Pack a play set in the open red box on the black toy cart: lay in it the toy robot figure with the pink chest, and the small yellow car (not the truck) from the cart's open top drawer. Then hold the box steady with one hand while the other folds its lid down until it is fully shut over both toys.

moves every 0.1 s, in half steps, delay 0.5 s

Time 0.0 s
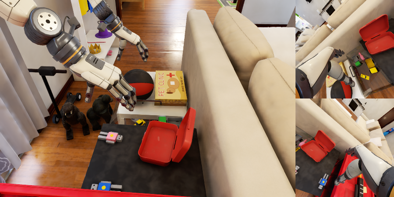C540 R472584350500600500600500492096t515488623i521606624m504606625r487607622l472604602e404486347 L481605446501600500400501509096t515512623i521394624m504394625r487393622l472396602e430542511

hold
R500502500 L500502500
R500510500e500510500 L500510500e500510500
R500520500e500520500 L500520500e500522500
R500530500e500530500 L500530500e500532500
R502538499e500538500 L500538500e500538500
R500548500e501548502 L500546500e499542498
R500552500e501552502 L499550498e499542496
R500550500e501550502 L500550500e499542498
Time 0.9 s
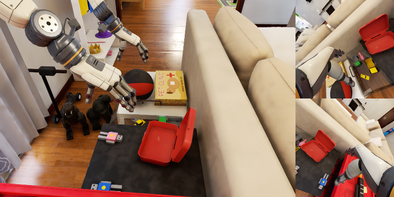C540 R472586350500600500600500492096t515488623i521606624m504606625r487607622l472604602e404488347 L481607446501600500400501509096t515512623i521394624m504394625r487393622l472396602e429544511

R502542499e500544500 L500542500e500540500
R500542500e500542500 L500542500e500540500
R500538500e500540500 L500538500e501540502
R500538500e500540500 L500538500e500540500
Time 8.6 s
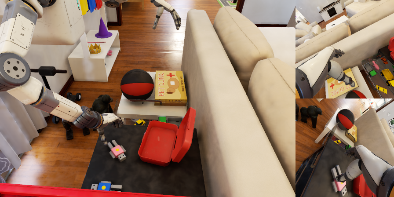C540 R456667393520598494529500596083t515498624i521596625m504596625r488597622l472598606e412563353 L522589498498597474400501509096t515512623i521394624m504394625r487393622l472396602e450568554

R523500466498552501500
R520500471500546500500
R516500476500536500500
R508500487500520500500
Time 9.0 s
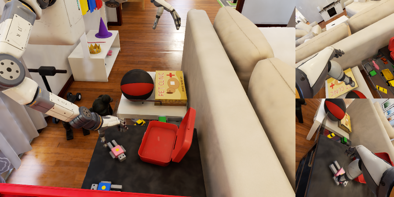C540 R459667388517598489556500583083t515498624i521596625m504596625r488597622l472598606e408564353 L522589498498597474400501509096t515512623i521394624m504394625r487393622l472396602e450568554

hold
hold
hold
R498518501499496498500
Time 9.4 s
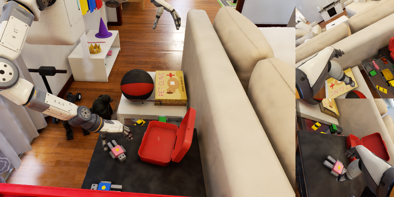C540 R464667380511598483583501555083t515498624i521596625m504596625r488597622l472598606e403567355 L522589498498597474400501509096t515512623i521394624m504394625r487393622l472396602e450568554

R496534499500492500500
R496538499500494500500
R499536498
R498534501500498500500
R500528500
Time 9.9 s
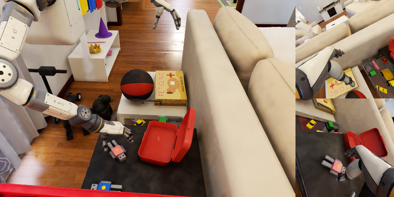C540 R465667379510598483585501553083t515498624i521596625m504596625r488597622l472598606e402567356 L522589498498597474400501509096t515512623i521394624m504394625r487393622l472396602e450568554

R500518500
hold
hold
hold
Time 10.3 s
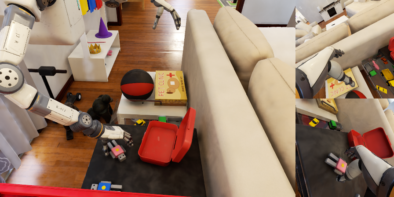C540 R464675379511598483583500556083t515498624i521596625m504596625r488597622l472598606e402573360 L522589498498597474400501509096t515512623i521394624m504394625r487393622l472396602e450568554

Rt500512500i500486501m500488500r500488500l501492503
hold
Rt500512500m500488500r500488500l501493503
Rt500510500i501489500r500495500l500492501
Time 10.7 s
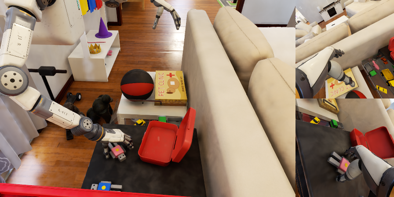C540 R464678379512598484582499557083t515498624i521596625m504596625r488597622l472598606e402577363 L522589498498597474400501509096t515512623i521394624m504394625r487393622l472396602e449568554

Rt500504500m500495500r500495500
Rt500506500i501498500m500498500r500498500
Rt501520498i500493500m500493499
Rt503535493i500486499m500490498
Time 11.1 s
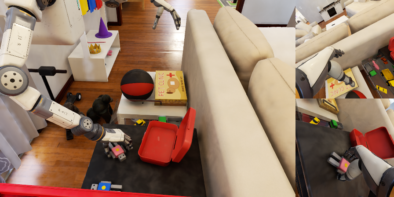C540 R465678380512598484582499557064t515507624i520589626m504584625r488585622l473590609e403577363 L522589498498597474400501509096t515512623i521394624m504394625r487393622l472396602e449568554

R497492497t503537491i500483498m500487497
R497466497t503536491i500479498m501482497r500498500l500497500
R509434501498504501500t502532492i500480498m501481496r500496500l500495500
R516410505500508500500t501528494i500482499m501482497
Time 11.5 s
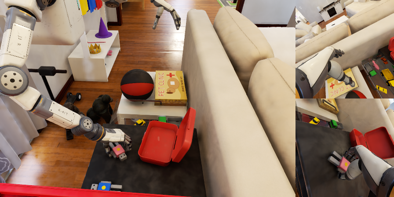C540 R465678379512598484582499557060t515510625i521585625m504584626r488581622l473584609e402577363 L522589498498597474400501509096t515512623i521394624m504394625r487393622l472396602e449568554

R538418515500520500500t500525495i500485499m500487498r500496499
R572444528500538500500t500521496i499488499m500489498
R595470535500550500500t499519497i499491499m500490498r500498500e553534515
R604486539500552500500t499517497i500492499
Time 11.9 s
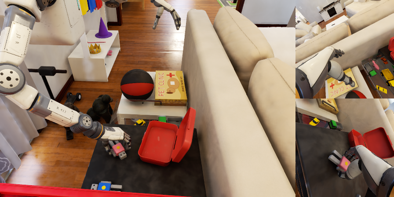C540 R464673379511598483583500556056t516514624i521585625m504585626r488580622l472582609e402574360 L522589498498597474400501509096t515512623i521394624m504394625r487393622l472396602e450568554

R606494538500554500500t499516498i500493499m501489498r500499500
R602496537500554500500i500493500
R604498539500554500500t499518498i500492500r500498500
R599502536500552500500t500520497m500489498
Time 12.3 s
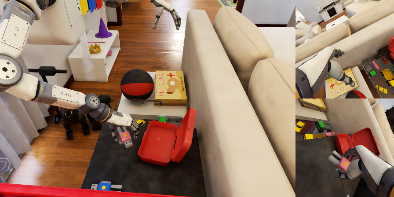C540 R476658383508598481593500537056t516512624i521584626m504584626r487579621l472579609e407565354 L522589498498597474400501509096t515512623i521394624m504394625r487393622l472396602e450568554

R576514529499540498500t500521497i500491499r500497500
R540532515497522499500
R514534504t500522497
R502518499r500501500
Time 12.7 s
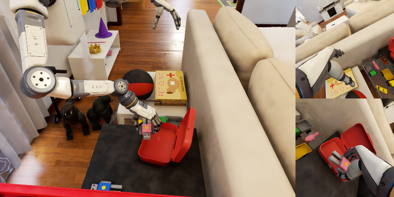C540 R501657393497598480600501492057t515511624i521584625m504583626r487578622l472579609e425583370 L522589498498597475400501509096t515512623i521394624m504394625r487393622l472396602e450568554

hold
Rt500521497
hold
Rr500499500
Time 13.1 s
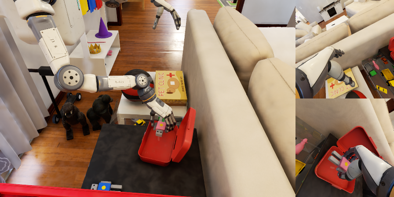C540 R512661397493598480596501473057t515512624i521583625m504583626r487575622l472579609e434589383 L522589498498597475400501509096t515512623i521394624m504394625r487393622l472396602e450568554

R499504498
R498520494
R496536493
R497544497
R498544501t501515499i499494500m500492499r500501500
